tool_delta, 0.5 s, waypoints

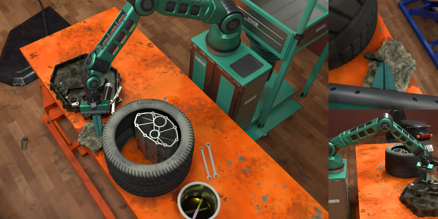R -298 1372 855, 5 92 -39, -100 3 -6, 2. Camera 1395, 0 81 59, 100 -1 0

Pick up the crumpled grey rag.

R516498427500500500498
